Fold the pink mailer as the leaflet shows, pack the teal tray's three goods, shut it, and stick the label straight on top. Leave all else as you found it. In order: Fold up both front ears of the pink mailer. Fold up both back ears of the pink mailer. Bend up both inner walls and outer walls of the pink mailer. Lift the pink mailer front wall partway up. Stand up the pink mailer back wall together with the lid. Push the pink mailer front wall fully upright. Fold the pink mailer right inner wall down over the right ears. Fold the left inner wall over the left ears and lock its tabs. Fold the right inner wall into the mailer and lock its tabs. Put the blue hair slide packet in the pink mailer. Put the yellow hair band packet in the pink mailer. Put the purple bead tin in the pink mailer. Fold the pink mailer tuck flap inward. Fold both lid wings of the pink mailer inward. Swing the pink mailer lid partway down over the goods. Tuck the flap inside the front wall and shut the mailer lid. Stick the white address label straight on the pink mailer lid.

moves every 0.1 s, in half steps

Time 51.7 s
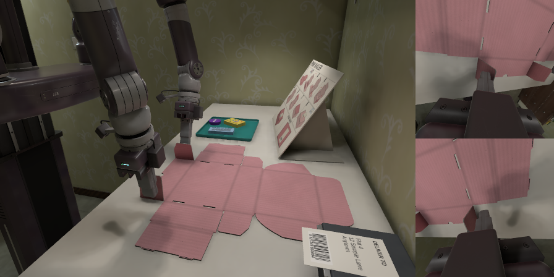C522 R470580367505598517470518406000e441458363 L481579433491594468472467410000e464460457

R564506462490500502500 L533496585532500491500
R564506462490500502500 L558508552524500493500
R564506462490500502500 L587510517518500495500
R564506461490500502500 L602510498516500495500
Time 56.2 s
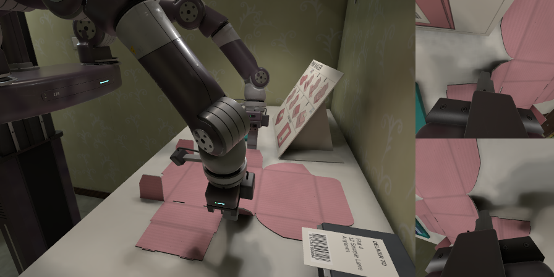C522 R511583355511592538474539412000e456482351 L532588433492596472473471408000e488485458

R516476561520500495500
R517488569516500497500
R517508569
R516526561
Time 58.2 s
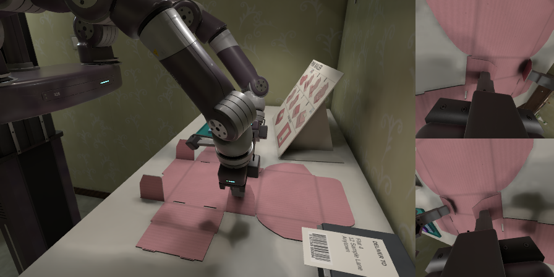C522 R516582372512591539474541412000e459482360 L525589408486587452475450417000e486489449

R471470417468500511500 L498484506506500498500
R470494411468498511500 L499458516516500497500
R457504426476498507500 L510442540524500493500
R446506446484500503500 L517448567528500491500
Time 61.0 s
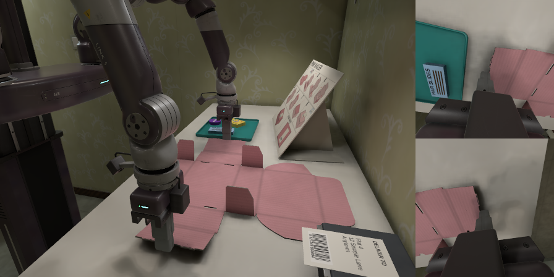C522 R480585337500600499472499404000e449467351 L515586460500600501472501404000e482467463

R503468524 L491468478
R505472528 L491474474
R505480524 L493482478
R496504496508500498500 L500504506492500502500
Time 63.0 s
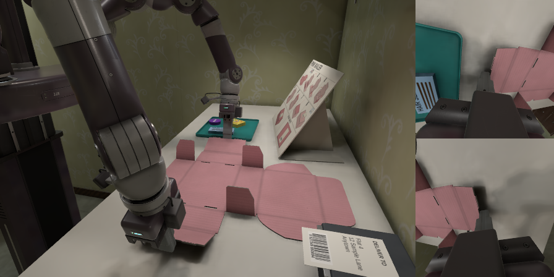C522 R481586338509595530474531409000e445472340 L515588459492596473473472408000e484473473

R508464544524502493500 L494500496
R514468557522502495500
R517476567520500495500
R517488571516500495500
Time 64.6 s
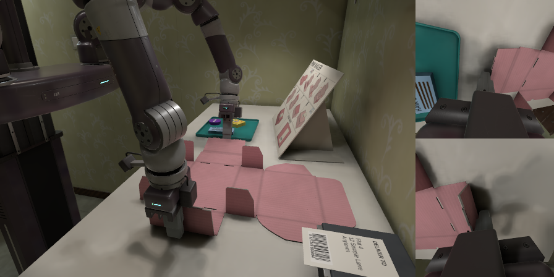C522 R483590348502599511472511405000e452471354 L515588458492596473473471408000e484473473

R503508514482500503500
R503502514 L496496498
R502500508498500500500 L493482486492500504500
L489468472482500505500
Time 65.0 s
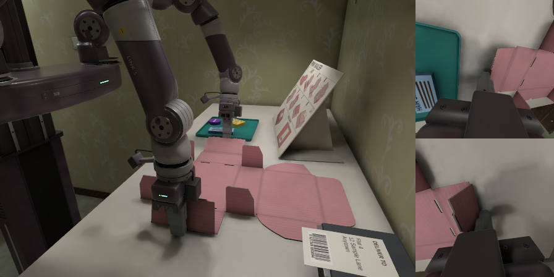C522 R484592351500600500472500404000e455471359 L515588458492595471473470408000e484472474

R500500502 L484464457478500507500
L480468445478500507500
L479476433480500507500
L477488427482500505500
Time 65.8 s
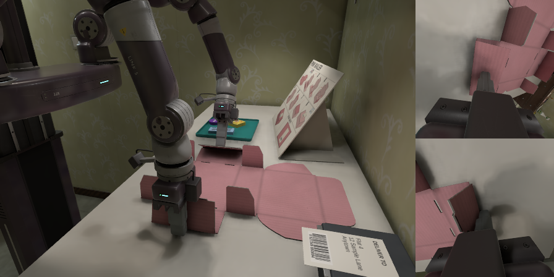C522 R484592351500600500472500404000e455472359 L508584435486587453476451417000e483472466

L500488508514500497500
L508458540526500491500
L519480573534500489500
L523526585536500489500
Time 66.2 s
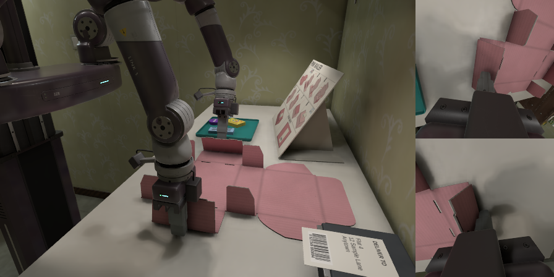C522 R485592352500600500472500404000e455472359 L509580440490593464474463411000e481466465

L516552555538500490500
L506552512538500490500
L496536488534500489500
L495520484528500489500
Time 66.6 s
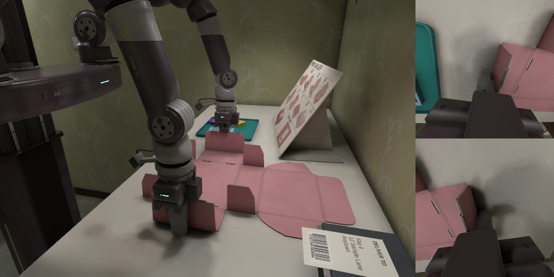C522 R485592352500600500472500404000e455472359 L511590448496599490472489405000e483471458

L497508484518500491500
L497502484
L496500490
hold
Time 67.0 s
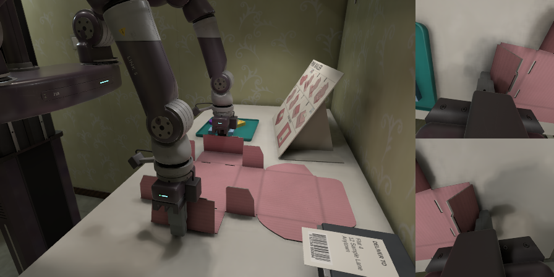C522 R484592351500600500472500404000e455472359 L510592445500600500472501404000e482471452

hold
R502500504 L502502496
R504502508500502500500 L504504494498500500500
hold
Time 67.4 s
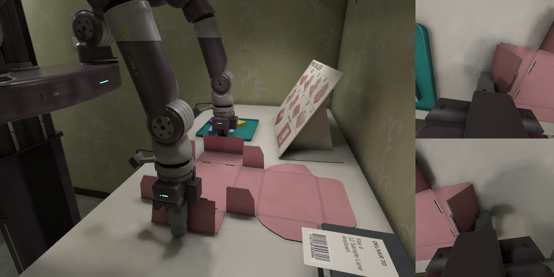C522 R485592351500600499471499404000e455472360 L511592445500600501472500404000e483471452

R502498508 L502500496
R504484508 L500486494
R504468510 L498470492
R501460514508500496500 L496462488494500502500
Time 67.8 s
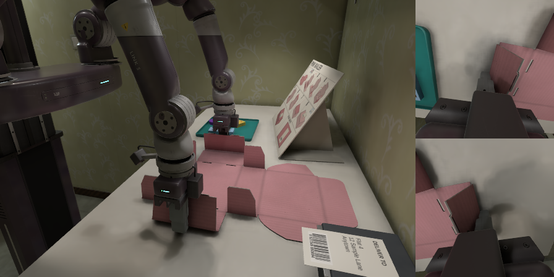C522 R485589352499600499471499404000e454469360 L511589444500600501471501404000e482469452

R501462518514500495500 L495464486488500504500
R503470524524500493500 L494478490
R507474532534500491500
R510478542538500490500 L498498496
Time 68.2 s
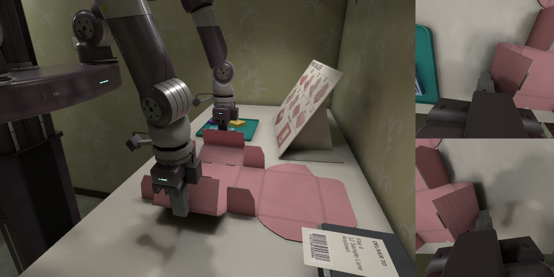C522 R486582356504599514472515405000e451464357 L511584443499600496471496404000e481465453

R516480555538500490500
R519486569530500491500
R519500569518502495500 L500504498
R509520528496502500500
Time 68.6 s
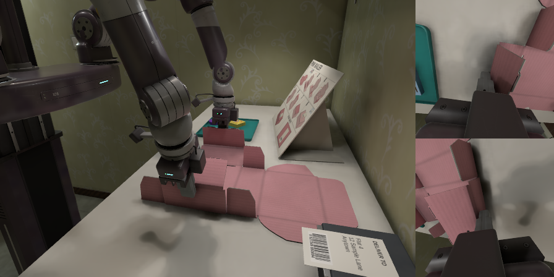C522 R490579368509594534473535410000e450465358 L511585442498600496471495404000e481465453

R493542486476500507500
R489552482466498511500
R496552498464500511500
R502536510466500509500
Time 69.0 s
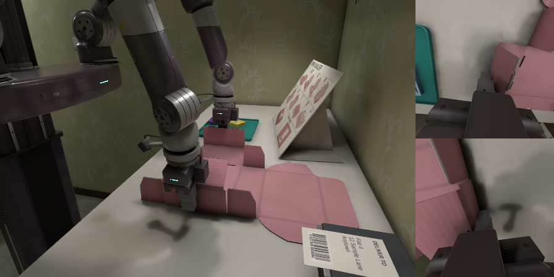C522 R489589366503599514472514405000e455470364 L511585442498600495471495404000e481465453

R504522512470500507500 L498498500496500500500
R504508508482500503500 L492490490484500505500
R500502502492500500500 L489480478472500509500
R500500500 L486474461466500511500
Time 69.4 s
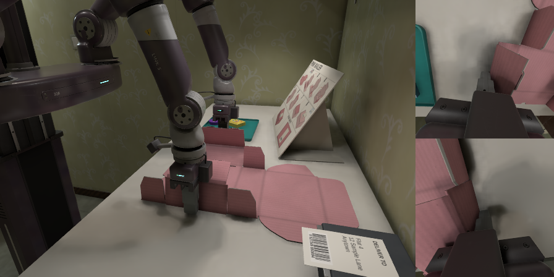C522 R490591368499600500471500404000e458472371 L510583441496599488472488405000e481464456

L482476447464500511500
L479484433472500509500
R500496494502500498500 L482488439482500505500
R489482468512500496500 L494490490494500502500
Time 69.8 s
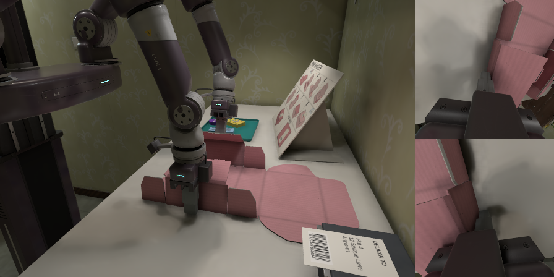C522 R490592368500600500472500404000e458472370 L507579429490594466473465410000e479464456

R480466443522500493500 L510490544502500498500
R480454449524500493500 L517490565510500496500
R487448467524500493500 L516484559514500495500
R493448480522500493500 L509454532
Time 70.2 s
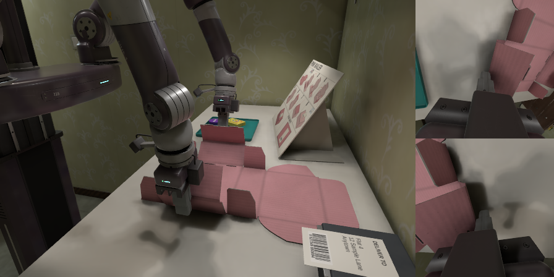C522 R487583358505599517472517406000e452465358 L510577439492595471473470409000e480462461

R491450484520496493500 L500426504500500500500
R464464493512472496500 L489422472496500502500
R436482501504448498500 L480436443494500502500
R422490505500436500500 L475458423494500502500
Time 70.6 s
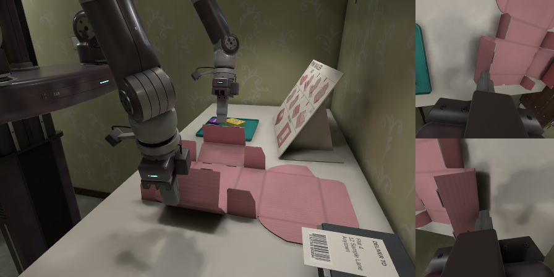C522 R482576356505596526485527405000e446459353 L509564437492595470473469409000e474451459

R422492505498434500500 L473476415494500504500
R424494507496432498500 L476502411494500504500
R425496513496432498500 L477522413492500502500
R435500527496432500500 L477538417492500502500
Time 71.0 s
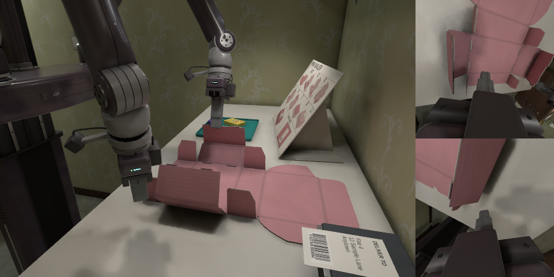C522 R464574357493597524537525410000e442455354 L503562416490593466473464410000e471451449

R446506540496432500500 L479546419492500502500
R456512552496432500500e503500524 L481552421492500502500e514546449
R462514559498432500500 L481554423492500502500
R464514561496432500500 L483558427490500502500
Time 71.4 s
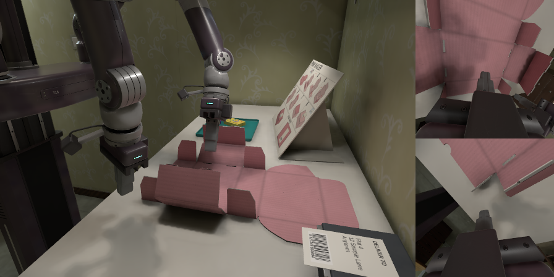C522 R454577367484597515576522439000e444454364 L499572399488592462474460412000e474460439

R467518563498436498500 L483564431488500502500
R483530563498452498500 L485564433488498502500
R500540560498468500500 L484564437490498502500
R512534541500484500500 L492556460492500500500
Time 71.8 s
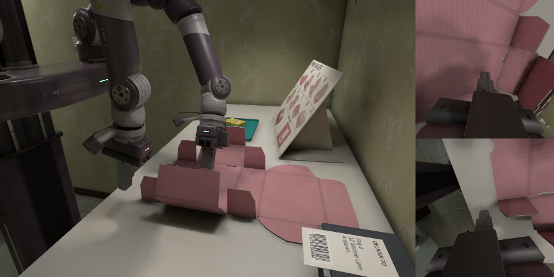C522 R451583381480598506593521470000e447459377 L496586385486588455475453415000e474475430

R517520519 L497546486
L498526500
R502502502
L498514502
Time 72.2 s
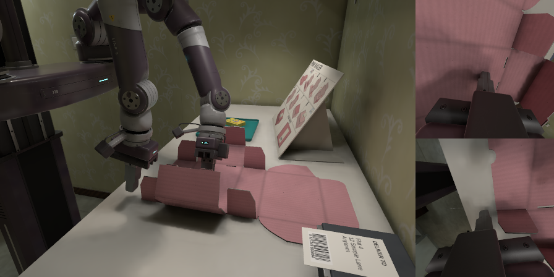C522 R453586383480598506594521472000e449462379 L496590383487587453474451417000e475480430

hold
hold
hold
R502496500
hold
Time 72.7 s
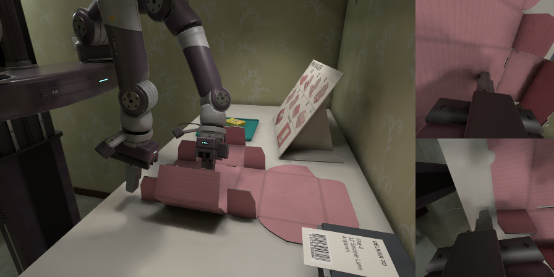C522 R453586383480598506594521472000e449462379 L496590383486587453475451417000e475481430

R502498498
hold
hold
hold
R502500496
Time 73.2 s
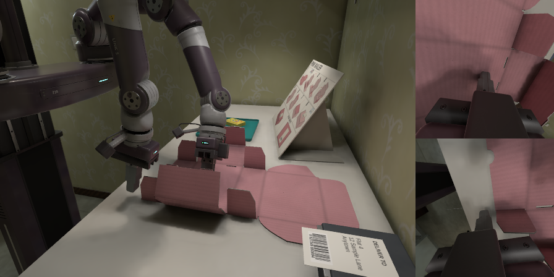C522 R453586383480598506594521472000e449462379 L496590383486587453475451417000e475481430

R504500490
R512496488500502500500
R520490491
R524482493
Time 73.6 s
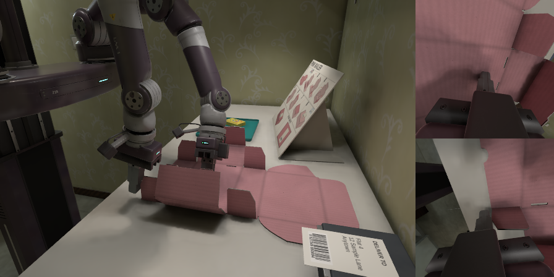C522 R456585381480598506593521471000e449462377 L496590383486587453475451417000e475481430

R522476495
R526472493
R530470493
R538468492
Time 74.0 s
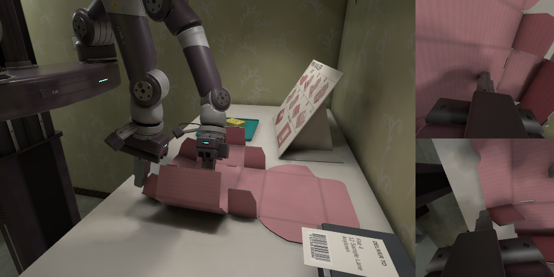C522 R460580380479598506593522471000e449458377 L496590383487587453475451417000e475480430

R544470490
R548478490
R549486488
R551494488
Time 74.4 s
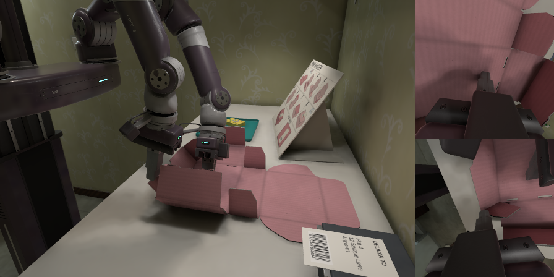C522 R469574378479598506593522471000e449457375 L496590383487587453475451416000e475481430

R549502488
R547510488
R536514491
R500506502
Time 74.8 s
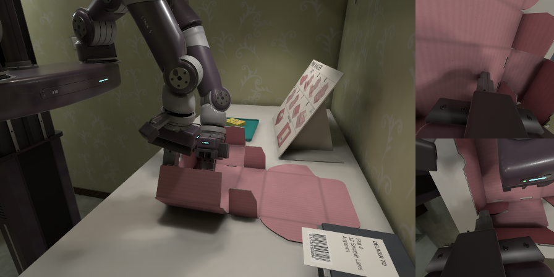C522 R478574375480598506593521471000e452460374 L496590383487587453475451416000e475480430

R461494512 L494512502
R439490518 L494500502
R441490522500502500500 L496488506502504500513
R475480537504512502500 L507478520506528492500
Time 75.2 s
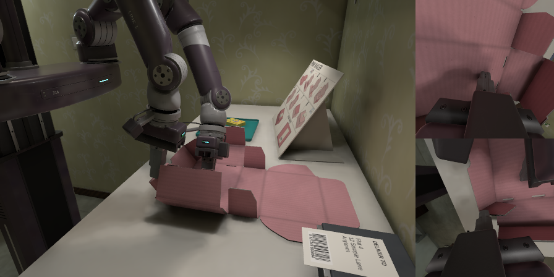C522 R469573378480598506593520471000e448455376 L496589383486587453474451417012e474479430

R512474553506526504500 L520476541511552484513
R540486554508544504500 L532472549511564480500
R554504546510558506500 L534472551513568478513
R558512540514566507500 L536476547513570476500
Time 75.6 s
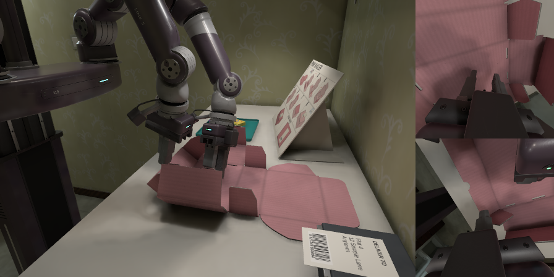C522 R475571388480597517580525446000e450456378 L502584392481592467436463433038e477475432

R559512538514568507500 L540480542513568478513
R556516540514566505500 L549488536515568479500
R552520542512566504500 L555494530515568477513
R548526544512566504500 L559498528513568476500
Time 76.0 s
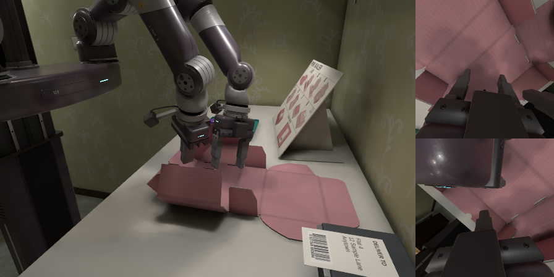C522 R487574396488594533546535418000e454463377 L512581399484598484407480470064e478475433

R544532546514568505500 L561498524513568478513
R538536548514568505500 L561500524513568478500
R534540545512568504500 L559504528513564478503
R534542545512566504500 L552518546509546482500
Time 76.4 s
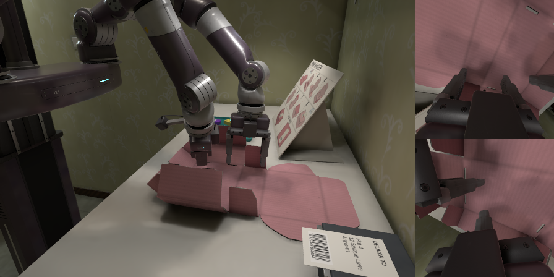C522 R496582406503590543501543410000e456471380 L524582404495600497402495517080e480480432

R532542541512562504500 L544528562504528488500
R519542527508540502500 L526526555502514494500
R506540510504516500500 L509514534
R498526500 L499504514
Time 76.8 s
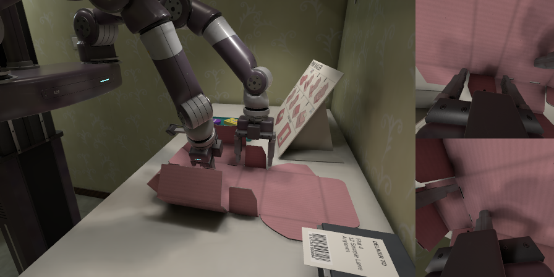C522 R501590412514588546474548416000e457480382 L531587415499600500405500530080e483484437

hold
L498500500
hold
hold
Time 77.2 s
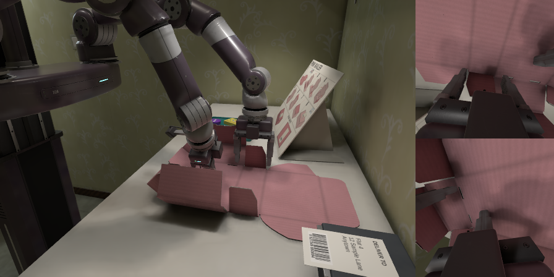C522 R501590412514587547475549417000e457480382 L530587415500600500404500530080e483484437

L504498504
L506498510500498500500
L498496510
L486490507
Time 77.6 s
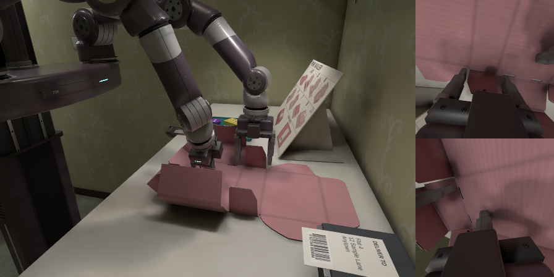C522 R501590412514587547475549417000e457480382 L531587417500600500404500529080e483484438

L482482503502500500500
Re512504502 L482474503502500502500e496488498
L474472505502500506500
L468468507502500508500
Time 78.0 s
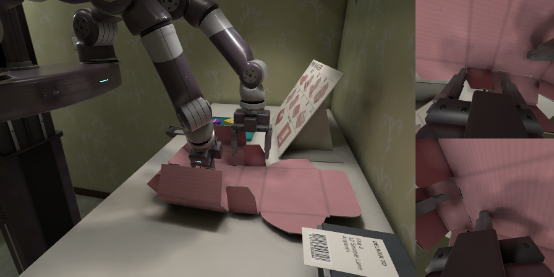C522 R501590412514587547475550417000e459480382 L528582417500600500404500529082e481478439

L460468510504500508500
L451474512504500510500
L445482514504500512500
L443490514504500512500
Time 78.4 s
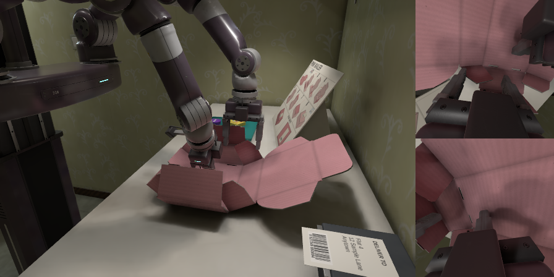C522 R500590412514587547475549417000e459480382 L521575419497600501404496529082e478469439

L445498514504500512500
L445506514504500512500
L451512514
R498508500 L462518510
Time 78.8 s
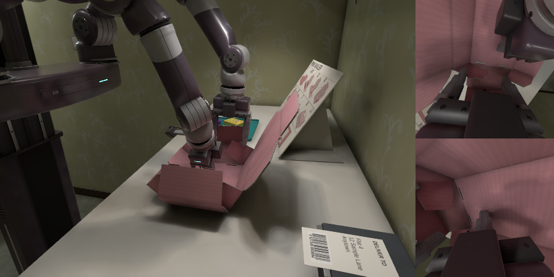C522 R500590412514587547475549417000e459480382 L512573422494600502404493528080e475464440

R498498500 L476518507
R496484496498496500500
R483470477494474498500
R470462459490450496500
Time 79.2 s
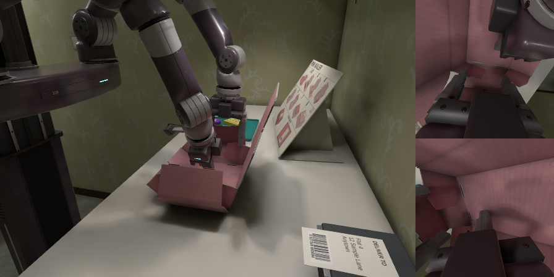C522 R500588411513587547478548415000e458476381 L510573422493600502404493528080e474463440

R462462448488436496500
R460462444488434494500
R458462448488434494500
R452464456486434495500
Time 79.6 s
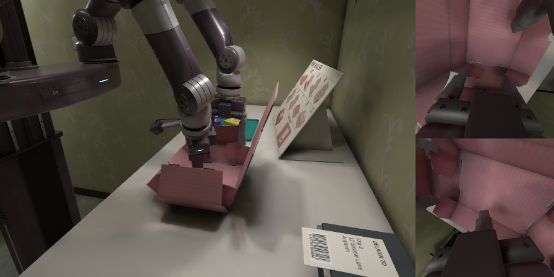C522 R492580400498591542519541411000e457468376 L510573422493600502404493528080e474463440

R443466468486434495500
R437468475486432495500
R433470481488432496500
R431472481488434496500
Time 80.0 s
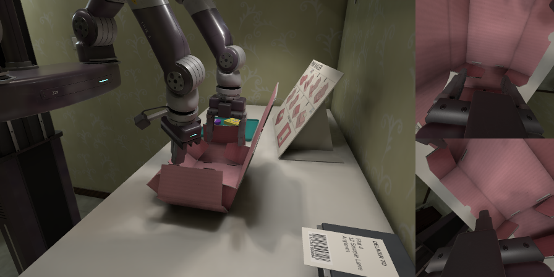C522 R480573394485595528561531427000e452459378 L510573422493600502404493528080e474463440

R431482479486434493500
R433494471486434495500
R444510458490444498500
R458522446492460498500
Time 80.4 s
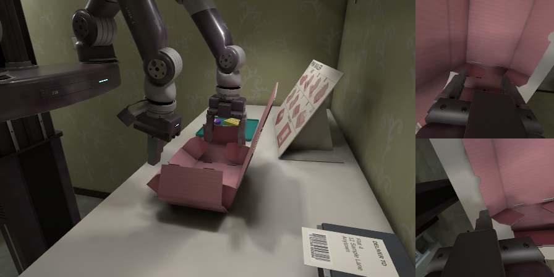C522 R465571387480598510590522463000e448453380 L510573422493600502404493528080e474463440

R478522457496478498500
R497514478498492500500
R502506492
R502502498
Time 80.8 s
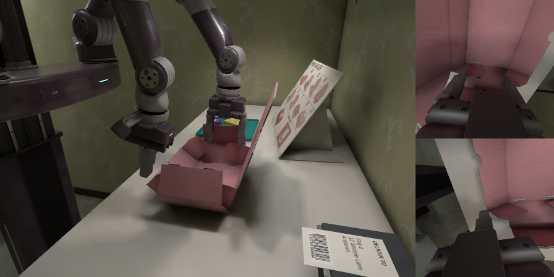C522 R463575381480598506594521472000e448455377 L510573422493600502404493528080e474463440

hold
hold
R512502494500498500500
R526502489
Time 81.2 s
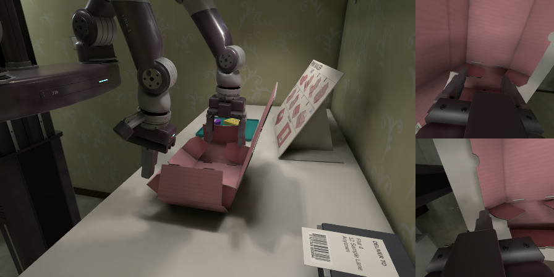C522 R465575380480598506594521473000e449455377 L510573422493600502404493528080e474463440

R539498488
R545494488
R549498488
R549506488
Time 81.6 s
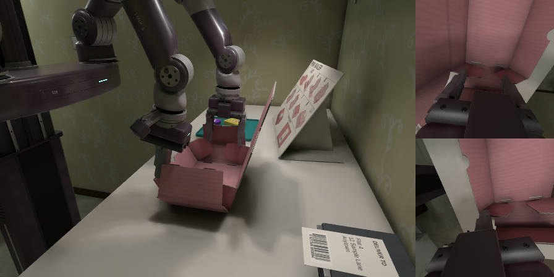C522 R474574378479598506594521473000e451457376 L510573422493600502404493528080e474463440

R546514490 L484516505
R540518490 L474518509502498506500
R522516495 L474522509498498496500
R506506498500502500500 L478526507495500486500
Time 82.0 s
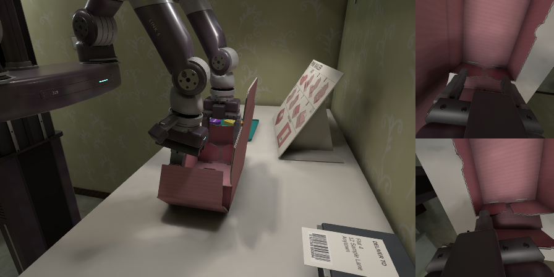C522 R481575376480598506594521473000e454461374 L507575423498600501404498528079e473461440

R500470500500512500500 L484522505496500490500
R502436498500528500500
R508424490500548500500
R507434484502562500500
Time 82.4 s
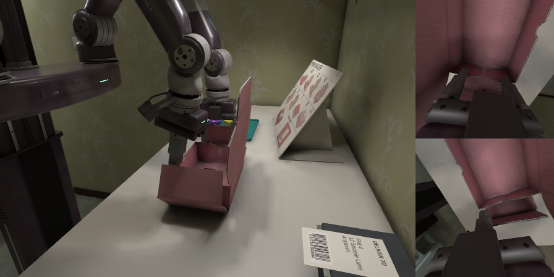C522 R482563374482598511584521450000e450454373 L506575423501600500404501528080e471460440

R501456472502568500500
R494478458502570502500
R486496445502570502500
R484506439502570502500
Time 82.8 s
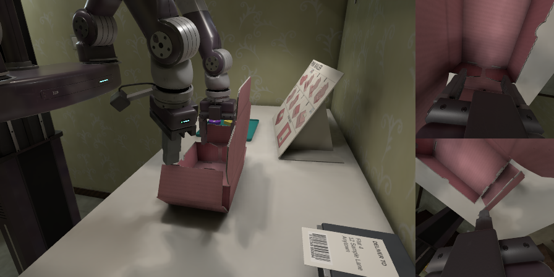C522 R480559364490597520548523415000e445449364 L506575423500600500404500528080e471460440

R482514439500570502500
R484520445500568502500
R485534463500568502500
R487550481500568500500
